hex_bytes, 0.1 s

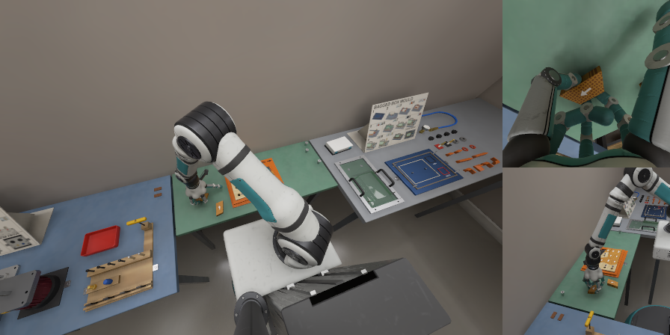R -270 847 373, 0 100 0, 19 0 -98, 36, tips 0 -26 147, 112 -37 129, 14 21 148, -15 21 147, 20 7 93. Base. Camera 867, 0 83 56, 100 0 0

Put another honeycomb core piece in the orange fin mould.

800800800800800800DE780080080080080080080080080080A7DB7F4800800800800800800
